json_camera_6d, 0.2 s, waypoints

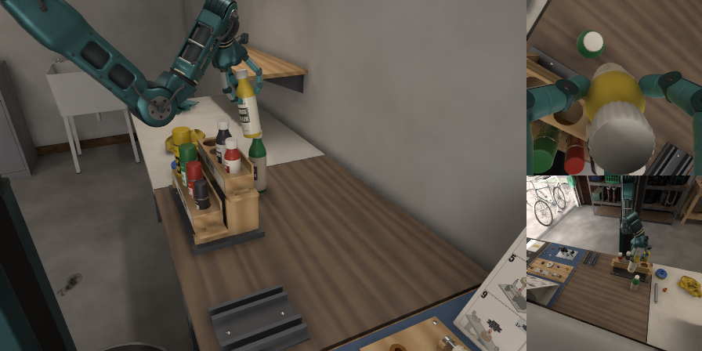R -52 -232 1001, 34 75 57, 47 38 -79, 48, tips 0 -32 152, 29 16 152, -28 16 151. Base. Camera 619, -1 -88 -47
{"arm": {"position": [-0.052, -0.232, 1.001], "rotation": [0.810, -0.542, 0.223, 0.475, 0.384, -0.792], "gripper": 0.048, "thumb": [0.000, -0.032, 0.152], "index": [0.029, 0.016, 0.152], "middle": [-0.028, 0.016, 0.151]}, "base": [0.000, 0.000, 0.000]}

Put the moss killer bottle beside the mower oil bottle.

{"arm": {"position": [-0.053, -0.232, 1.000], "rotation": [0.810, -0.543, 0.223, 0.475, 0.383, -0.792], "gripper": 0.034, "thumb": [0.000, -0.011, 0.143], "index": [0.002, -0.001, 0.138], "middle": [-0.002, 0.001, 0.138]}, "base": [0.000, 0.000, 0.000]}
